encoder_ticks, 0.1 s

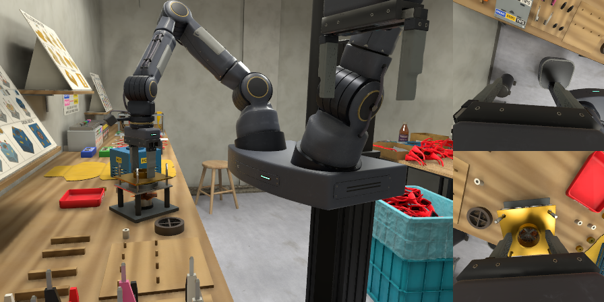R joints 13 40 22 111 -52 46 29, 428 -172 118, 0 0 -100, 31 -95 0, 70. L joints 4 -6 -25 102 -21 75 -24, 299 439 343, 0 0 -100, 0 -100 0, 110. Torso joints 583. Base. Camera 654 744 337, -46 -87 -17, -88 47 2
2195,2507,2303,3314,1459,2568,2378,70,2090,1977,1768,3211,1810,2896,1771,110,583,0,0,2048

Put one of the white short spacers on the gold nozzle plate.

2197,2488,2315,3314,1478,2585,2364,70,2090,1977,1768,3211,1810,2896,1771,110,583,0,0,2048
